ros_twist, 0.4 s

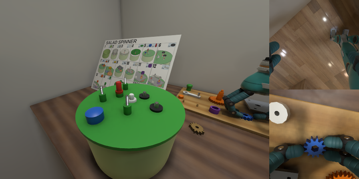R 335 -430 14, 1 0 -100, 62 78 1, 28, tips 0 -24 129, 12 22 131, -12 22 131. L 233 419 302, 1 0 -100, -1 -100 0, 112, tips 0 65 146, 12 -64 147, -12 -64 147. Base. Head -14 24. Camera 198 -22 216, 89 -22 -41, -24 -97 0

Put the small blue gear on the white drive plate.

right_twist: {linear: {x: 0.000, y: 0.000, z: 0.000}, angular: {x: 0.00, y: 0.00, z: 0.00}}
right_gripper: {position: 0.009}
right_thumb: {thumb_x: 0.000, thumb_y: 0.007, thumb_z: -0.006}
right_index: {index_x: 0.000, index_y: -0.005, index_z: -0.002}
right_middle: {middle_x: 0.000, middle_y: -0.005, middle_z: -0.002}
left_twist: {linear: {x: 0.000, y: 0.000, z: 0.000}, angular: {x: 0.00, y: 0.00, z: 0.00}}
left_gripper: {position: 0.112}
left_thumb: {thumb_x: 0.000, thumb_y: 0.000, thumb_z: 0.000}
left_index: {index_x: 0.000, index_y: 0.000, index_z: 0.000}
left_middle: {middle_x: 0.000, middle_y: 0.000, middle_z: 0.000}
cmd_vel: {linear: {x: 0.000, y: 0.000}, angular: {z: 0.000}}
head: {pan: 0.00, tilt: 0.00}
